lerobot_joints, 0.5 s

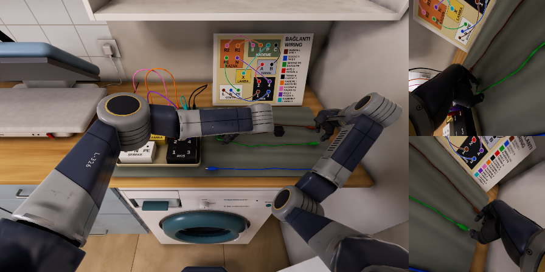R joints 8 45 30 85 -5 -91 -41, 561 -421 963, 0 -15 -99, 100 0 0, 12, tips 14 28 124, 15 67 126, 6 44 74, -10 41 66, -21 39 60. L joints -14 86 -99 59 50 -89 70, 557 -72 947, 0 37 -93, -100 0 0, 11, tips 15 -28 124, 15 -66 126, 7 -43 74, -10 -40 65, -22 -40 59. Torso joints 595. Base. Head 0 48. Camera 113 -1 1454, 67 0 -75, 0 -100 0
{"right_j1.pos": 8.5, "right_j2.pos": 44.9, "right_j3.pos": 29.6, "right_j4.pos": 85.4, "right_j5.pos": -4.6, "right_j6.pos": -90.5, "right_j7.pos": -41.4, "right_grip.pos": 13, "right_thumb_x.pos": 14.5, "right_thumb_y.pos": 27.7, "right_thumb_z.pos": 124.1, "right_index_x.pos": 15.0, "right_index_y.pos": 66.6, "right_index_z.pos": 125.5, "right_middle_x.pos": 6.5, "right_middle_y.pos": 43.8, "right_middle_z.pos": 73.9, "right_ring_x.pos": -9.7, "right_ring_y.pos": 40.6, "right_ring_z.pos": 65.5, "right_little_x.pos": -21.5, "right_little_y.pos": 39.1, "right_little_z.pos": 59.6, "left_j1.pos": -14.2, "left_j2.pos": 86.4, "left_j3.pos": -99.5, "left_j4.pos": 59.0, "left_j5.pos": 50.5, "left_j6.pos": -88.8, "left_j7.pos": 70.1, "left_grip.pos": 12, "left_thumb_x.pos": 15.3, "left_thumb_y.pos": -28.3, "left_thumb_z.pos": 124.2, "left_index_x.pos": 15.0, "left_index_y.pos": -65.8, "left_index_z.pos": 125.5, "left_middle_x.pos": 6.6, "left_middle_y.pos": -43.5, "left_middle_z.pos": 74.0, "left_ring_x.pos": -9.9, "left_ring_y.pos": -40.3, "left_ring_z.pos": 64.9, "left_little_x.pos": -21.8, "left_little_y.pos": -39.9, "left_little_z.pos": 58.7, "t1.pos": 594.6, "forward.pos": 0.0, "left.pos": 0.0, "turn_left.pos": 0.0, "pan.pos": 0.0, "tilt.pos": 48.1}

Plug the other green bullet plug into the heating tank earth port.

{"right_j1.pos": 8.5, "right_j2.pos": 44.9, "right_j3.pos": 29.6, "right_j4.pos": 85.4, "right_j5.pos": -4.6, "right_j6.pos": -90.5, "right_j7.pos": -41.4, "right_grip.pos": 13, "right_thumb_x.pos": 14.4, "right_thumb_y.pos": 28.0, "right_thumb_z.pos": 124.1, "right_index_x.pos": 15.3, "right_index_y.pos": 67.2, "right_index_z.pos": 125.5, "right_middle_x.pos": 6.4, "right_middle_y.pos": 43.7, "right_middle_z.pos": 73.8, "right_ring_x.pos": -9.8, "right_ring_y.pos": 40.6, "right_ring_z.pos": 65.6, "right_little_x.pos": -21.0, "right_little_y.pos": 39.2, "right_little_z.pos": 58.8, "left_j1.pos": -15.2, "left_j2.pos": 90.2, "left_j3.pos": -96.1, "left_j4.pos": 58.4, "left_j5.pos": 52.1, "left_j6.pos": -92.6, "left_j7.pos": 67.0, "left_grip.pos": 12, "left_thumb_x.pos": 15.3, "left_thumb_y.pos": -28.4, "left_thumb_z.pos": 124.2, "left_index_x.pos": 14.8, "left_index_y.pos": -65.9, "left_index_z.pos": 125.5, "left_middle_x.pos": 6.5, "left_middle_y.pos": -43.4, "left_middle_z.pos": 74.0, "left_ring_x.pos": -9.9, "left_ring_y.pos": -40.3, "left_ring_z.pos": 65.7, "left_little_x.pos": -20.8, "left_little_y.pos": -38.9, "left_little_z.pos": 59.5, "t1.pos": 594.6, "forward.pos": 0.0, "left.pos": 0.0, "turn_left.pos": 0.0, "pan.pos": 0.0, "tilt.pos": 48.1}
